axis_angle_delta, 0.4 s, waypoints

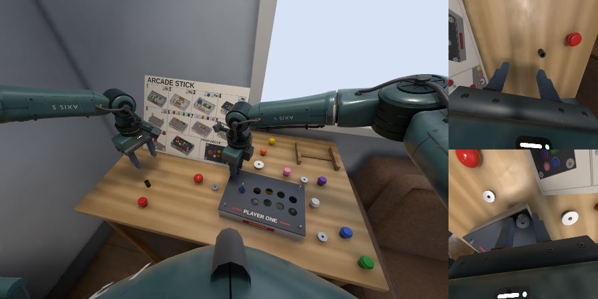R 478 -29 69, 0 0 -100, 87 -48 0, 34. L 498 281 91, 0 0 -100, -87 50 0, 54. Base. Camera 111 2 513, 72 2 -69, 3 -100 0

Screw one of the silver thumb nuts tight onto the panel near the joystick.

right position: -0.1 0.0 0.0; rotation: 0.00 0.00 1.00 52.3
left position: 0.0 0.0 0.0
base: 0.0 0.0 0.0
